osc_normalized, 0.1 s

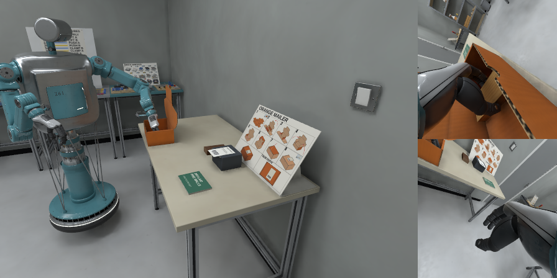R 443 -201 914, 8 3 -100, 95 30 8, 38, tips 15 20 125, 21 73 125, 4 73 125. L 559 303 805, 18 26 -95, -84 55 -1, 55, tips 15 -12 124, 21 -82 126, 4 -82 126. Base. Camera 1615 -561 1366, -56 73 -40, 79 61 1

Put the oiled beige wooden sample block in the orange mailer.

[0.000, 0.000, 0.000, 0.000, 0.000, 0.000, 0.20, 0.000, 0.000, 0.000, 0.000, 0.000, 0.000, 0.000, 0.000, 0.000, 0.000, 0.000, 0.000, 0.000, 0.000, 0.000, -0.17, 0.000, 0.000, 0.000, 0.000, 0.000, 0.000, 0.000, 0.000, 0.000, 0.000, 0.000, 0.000]
